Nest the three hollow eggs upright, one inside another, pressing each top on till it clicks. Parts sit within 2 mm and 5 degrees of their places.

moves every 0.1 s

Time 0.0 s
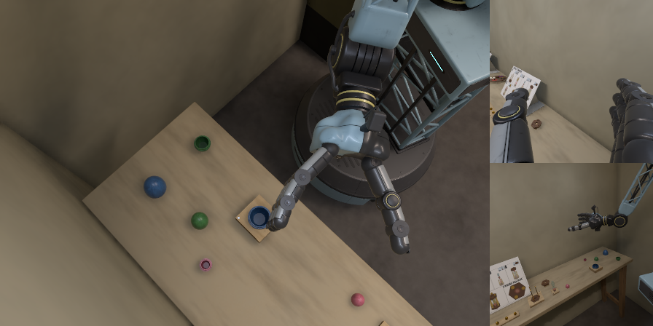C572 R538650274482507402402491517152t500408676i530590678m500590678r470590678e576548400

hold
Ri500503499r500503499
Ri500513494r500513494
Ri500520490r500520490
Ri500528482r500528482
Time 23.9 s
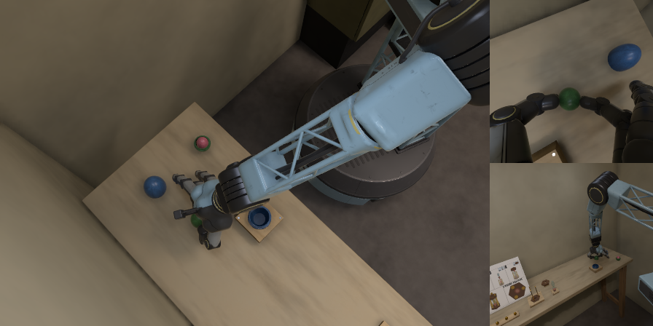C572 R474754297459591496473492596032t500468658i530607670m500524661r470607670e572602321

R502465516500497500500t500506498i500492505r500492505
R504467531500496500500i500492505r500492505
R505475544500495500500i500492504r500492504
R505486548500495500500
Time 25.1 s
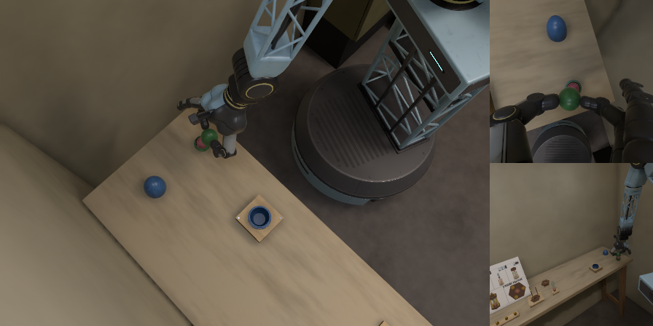C572 R481742348460591489456491589032t500468659i530595677m500524661r470595677e550572369

R502507515500499500500e489502513
R501506507e493502506
Re496502501
hold
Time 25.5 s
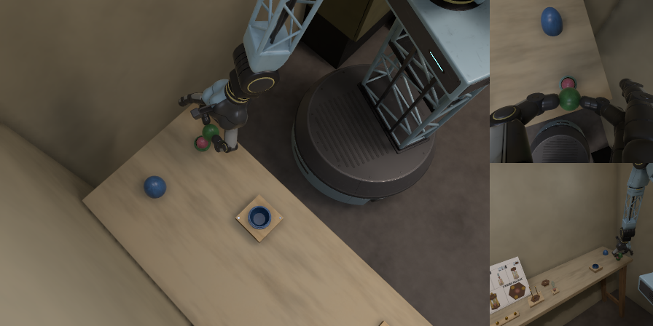C572 R481744350460591489455491589032t500468659i530595677m500524661r470595677e547573373

hold
R500501500
hold
hold
R495500497t500507497i500501499m500490496r500501499
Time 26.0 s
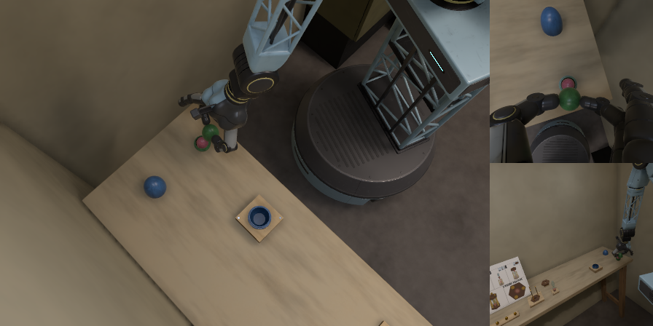C572 R481744350460591489455491589032t500468659i530595677m500524661r470595677e547573373

R489502494t500510496i500502499m500485493r500502499
R486508492i500501499m500484492r500501499
R487513492t500511495m500483492
R492514495i500499500r500499500
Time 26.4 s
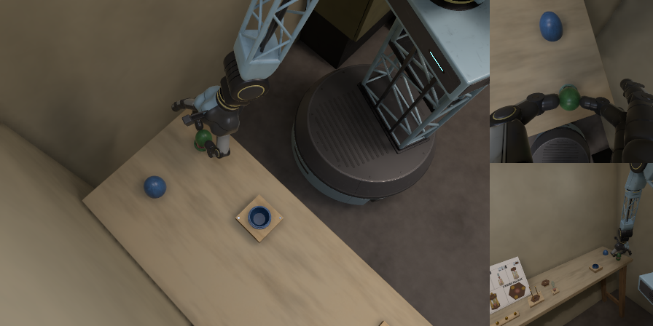C572 R476748347460591489455491589032t500468659i530596676m500524660r470596676e543577370

R497513499
R499509500
R500506500
R500504500
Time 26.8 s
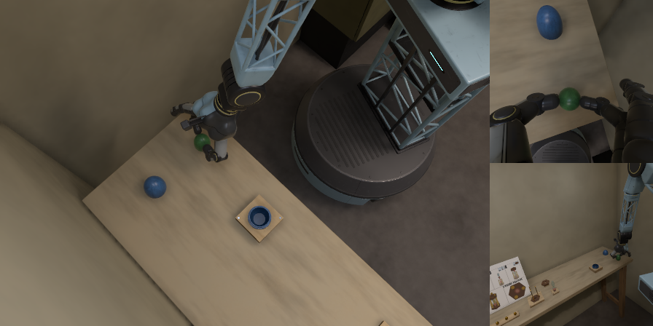C572 R475752347460591489455491589032t500468659i530595676m500524660r470595676e540580369

R501504500
R500506500
R500508500
R500509500
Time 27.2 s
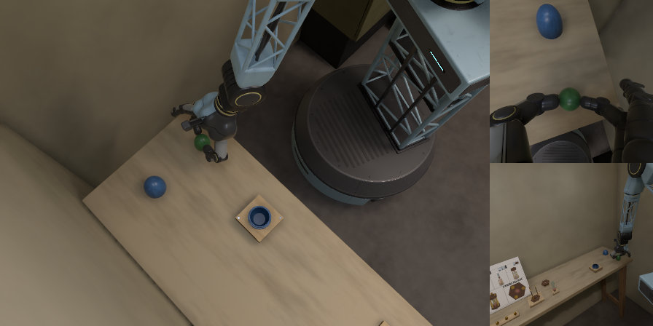C572 R475753347460591489455491589033t500468658i530595676m500524660r470595676e539581369

R501510500
R501510500
hold
hold
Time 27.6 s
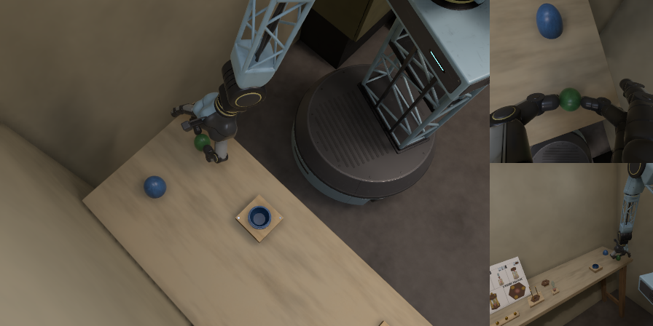C572 R475753347460591489455491589033t500469657i530595676m500525660r470595676e539581369

R500505501t500509498i500499500m500484495r500499500
R501499501t500508498m500485495
R500493500t500507498m500487495
R501486499500499500500m500488496
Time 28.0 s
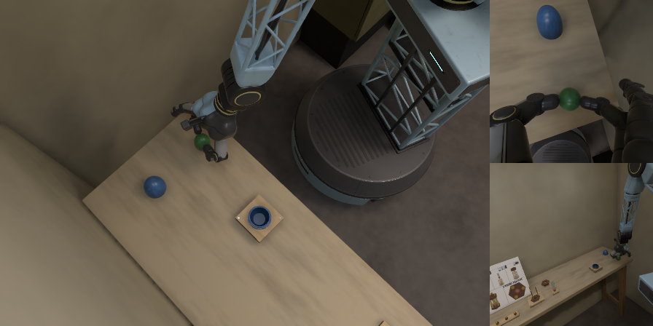C572 R475751347460591489455491589032t500468658i530594676m500524661r470594676e540580370

R505475495499497500500m500489496
R510467490500496500500m500490496
R520469480500494500500t500507498
R529476469500492500500
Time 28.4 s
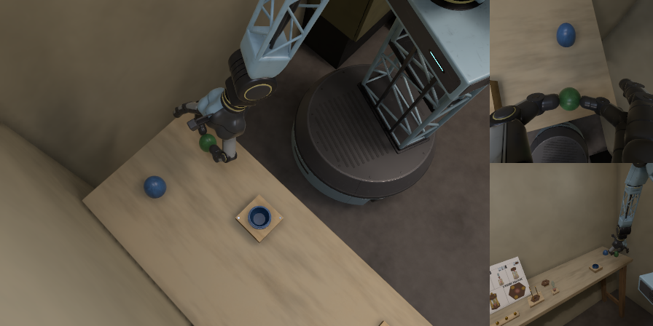C572 R481739340461591485448492585032t500468659i530594676m500524661r470594676e550571371

R534486465500490500500
R536494463500489500500t500506497m500491496
R537499462500489500500
R537501462500490500500
